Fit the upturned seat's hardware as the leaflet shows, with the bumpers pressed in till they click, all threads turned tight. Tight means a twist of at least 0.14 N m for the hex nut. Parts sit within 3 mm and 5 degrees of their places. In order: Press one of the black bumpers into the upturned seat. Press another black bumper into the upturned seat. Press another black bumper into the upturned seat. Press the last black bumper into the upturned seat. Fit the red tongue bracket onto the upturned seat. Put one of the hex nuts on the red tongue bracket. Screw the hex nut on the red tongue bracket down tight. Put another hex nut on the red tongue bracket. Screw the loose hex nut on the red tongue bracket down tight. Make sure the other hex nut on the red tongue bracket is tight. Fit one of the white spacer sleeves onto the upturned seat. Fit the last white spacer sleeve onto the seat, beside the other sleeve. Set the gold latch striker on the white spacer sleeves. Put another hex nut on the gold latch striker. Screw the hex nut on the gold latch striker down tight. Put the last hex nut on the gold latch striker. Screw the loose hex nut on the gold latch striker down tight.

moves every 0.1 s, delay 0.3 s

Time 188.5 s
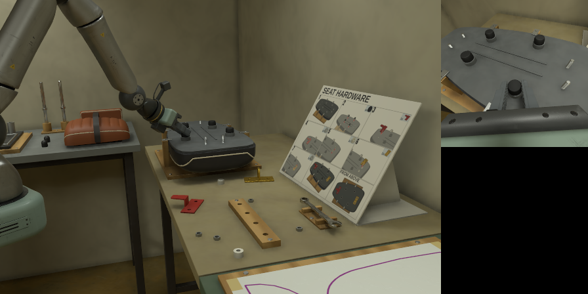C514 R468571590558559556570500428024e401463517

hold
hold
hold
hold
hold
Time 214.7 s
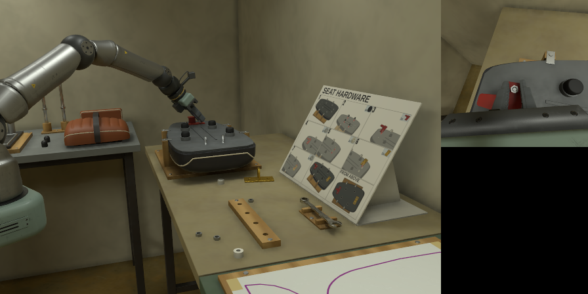C514 R478573656557575533551499414019e395504566

R497500502500462500500
R498499502500460500500
R498498501501462500500
R499498500501467501500
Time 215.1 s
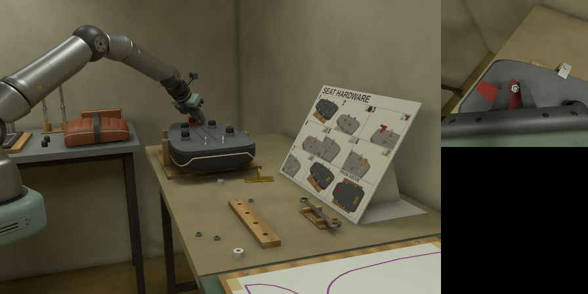C514 R477574657537576553583499444019e408498556

R499499499501475501482
R499501500501487500500
hold
R500501500
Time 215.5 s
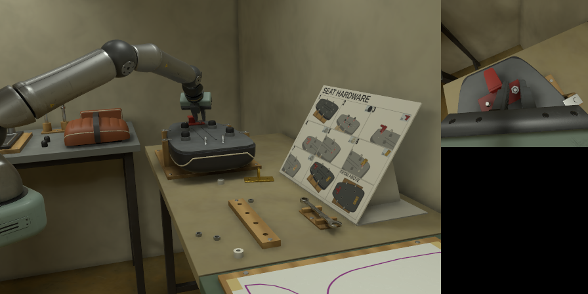C514 R477573658505576565600500493015e429509542

R500501500500503500500
R500501500499513500500
R501501500499523500500
R501502500499531500500
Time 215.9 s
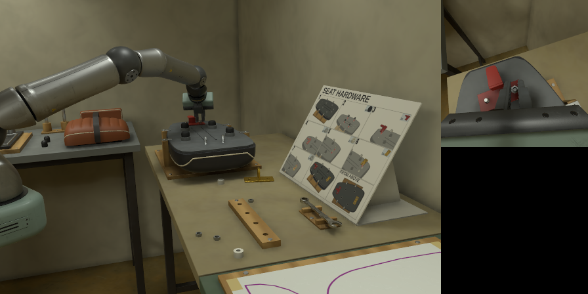C514 R477573657501575566600500499012e432513541

R501503499500537501500
R501503499500539501500
R501503498500539501500
R501502498500534501500e456512532
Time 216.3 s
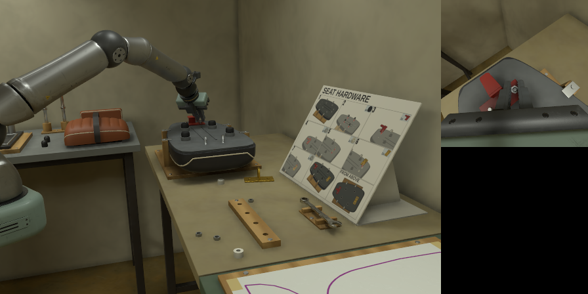C514 R477573657526576560592499461012e423502545

R501501499500527501510
R500501499500517500507
hold
R499500501500493501500
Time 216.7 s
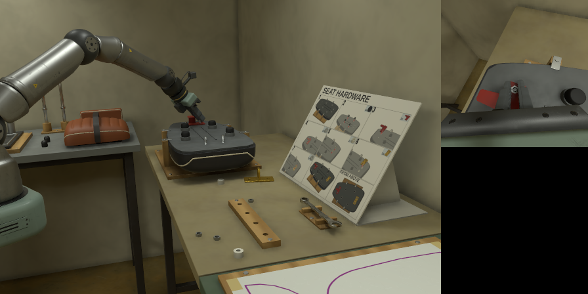C514 R478573657554575538558500419015e400500562

R499500501500481501500
R498501501500471500500
R498501502500464500500
R498500502500461501500
